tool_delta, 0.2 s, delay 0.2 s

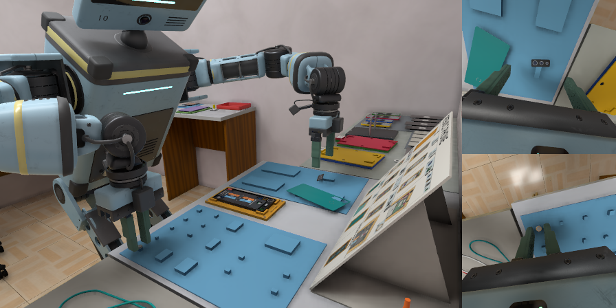R -192 321 491, 0 100 0, 58 0 82, 19. L 244 276 792, 0 100 0, 58 0 82, 100. Base. Camera 1098, -2 31 95, 100 5 0

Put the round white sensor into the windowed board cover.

R500500504 L500500500500500500500
